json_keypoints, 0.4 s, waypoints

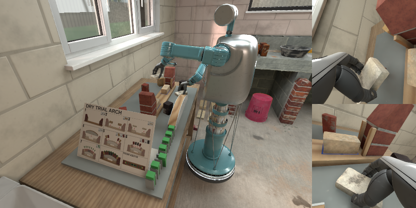R 389 -80 35, 19 32 -93, 86 -52 0, 50, tips 15 14 124, 21 79 125, 4 79 125. L 576 53 216, 14 34 -93, -92 38 0, 50, tips 16 -14 125, 21 -80 126, 4 -80 126. Base. Camera -131 1205 709, 46 -73 -50, -85 -52 -2
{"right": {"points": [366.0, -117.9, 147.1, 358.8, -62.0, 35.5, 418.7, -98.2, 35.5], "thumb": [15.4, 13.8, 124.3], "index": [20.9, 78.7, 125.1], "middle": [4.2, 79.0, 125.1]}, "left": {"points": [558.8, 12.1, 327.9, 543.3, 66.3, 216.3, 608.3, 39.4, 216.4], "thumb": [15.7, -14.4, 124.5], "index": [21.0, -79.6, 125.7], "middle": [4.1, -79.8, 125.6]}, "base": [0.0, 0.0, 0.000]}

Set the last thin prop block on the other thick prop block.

{"right": {"points": [365.6, -117.7, 161.1, 365.4, -65.7, 49.5, 412.2, -94.5, 49.5], "thumb": [17.0, 44.0, 117.4], "index": [20.5, 59.0, 121.5], "middle": [4.3, 66.4, 121.6]}, "left": {"points": [559.1, 11.6, 327.8, 550.3, 63.0, 216.3, 601.0, 42.3, 216.3], "thumb": [15.7, -38.4, 119.5], "index": [20.8, -65.0, 123.6], "middle": [4.3, -70.0, 123.7]}, "base": [0.1, -0.2, 0.000]}
